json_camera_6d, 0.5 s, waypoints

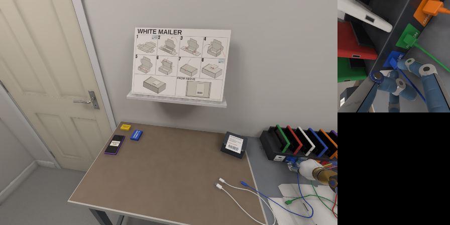R 653 255 782, 14 -2 99, -10 99 3, 24, tips 0 28 102, 13 9 146, -13 9 146. Base. Camera 721, 0 -80 -60
{"arm": {"position": [0.653, 0.255, 0.782], "rotation": [0.985, 0.106, -0.139, -0.103, 0.994, 0.032], "gripper": 0.024, "thumb": [0.000, 0.028, 0.102], "index": [0.013, 0.009, 0.146], "middle": [-0.013, 0.009, 0.146]}, "base": [0.000, 0.000, 0.000]}

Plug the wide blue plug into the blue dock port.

{"arm": {"position": [0.653, 0.251, 0.777], "rotation": [0.985, 0.106, -0.139, -0.103, 0.994, 0.032], "gripper": 0.022, "thumb": [0.000, 0.028, 0.102], "index": [0.013, 0.005, 0.146], "middle": [-0.012, 0.008, 0.146]}, "base": [0.000, 0.000, 0.001]}
